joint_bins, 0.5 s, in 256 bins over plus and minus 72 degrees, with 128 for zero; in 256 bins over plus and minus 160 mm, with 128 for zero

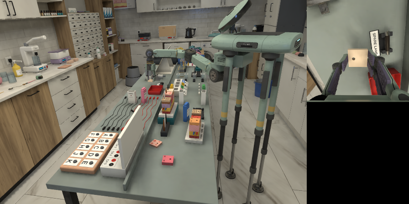R joints 26 106 -93 65 -75 94 112, 852 84 63, 0 0 -100, -95 -30 0, 49. Torso joints 617. Base. Camera -431 1463 631, 62 -68 -39, -75 -66 -6

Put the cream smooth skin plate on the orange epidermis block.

132 138 142 137 135 141 80 84 128 128 128 128
